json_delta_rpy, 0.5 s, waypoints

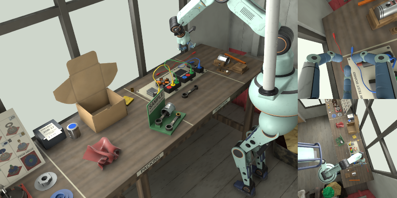R 566 0 149, 8 -57 -82, -57 65 -51, 26, tips 0 -21 133, 18 11 132, -18 11 132. Base. Camera -496 1326 947, 62 -53 -58, -70 -70 -11

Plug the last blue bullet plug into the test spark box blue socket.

{"arm": {"position": {"x": 19.8, "y": -27.8, "z": -72.5}, "rotation": {"roll": 12.6, "pitch": -11.5, "yaw": -37.0}, "grip": 0.18, "thumb": {"thumb_x": 0.0, "thumb_y": 0.1, "thumb_z": 0.0}, "index": {"index_x": 0.5, "index_y": 0.4, "index_z": 0.2}, "middle": {"middle_x": -0.7, "middle_y": 0.6, "middle_z": 0.3}}, "base": {"forward": 0.0, "left": -0.1, "turn_left": 0.0}}
